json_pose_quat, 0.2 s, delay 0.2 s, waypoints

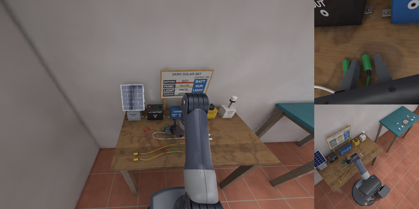R 623 23 16, 71 24 -66, 33 -95 0, 30. Base. Camera 27 149 754, 78 -4 -62, -5 -100 0
{"arm": {"position": [0.623, 0.023, 0.016], "rotation": [0.068, -0.898, -0.151, -0.407], "gripper": 0.030}, "base": [0.000, 0.000, 0.000]}

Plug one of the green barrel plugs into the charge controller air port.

{"arm": {"position": [0.623, 0.024, 0.016], "rotation": [0.067, -0.898, -0.151, -0.408], "gripper": 0.000}}
